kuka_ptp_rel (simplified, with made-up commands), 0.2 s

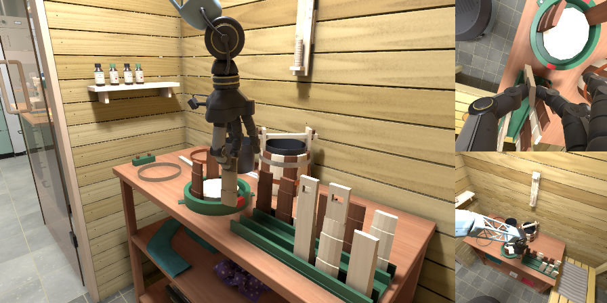R joints 38 34 -25 109 27 39 -60, 422 -537 963, 8 -3 -100, 94 -34 9, 5, tips 0 -16 175, 30 95 176, 0 13 178, -30 99 174. Torso joints 525. Camera -203 -622 1191, 94 14 -31, 14 -99 0

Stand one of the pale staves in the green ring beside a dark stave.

PTP_REL {A1 -3.28, A2 -1.18, A3 1.03, A4 2.06, A5 -0.76, A6 -1.50, A7 -0.73}
GRIP(0.0)
SET_index({index_x 0.0, index_y -1.3, index_z 0.2})
SET_ring({ring_x 0.0, ring_y -4.2, ring_z 2.2})
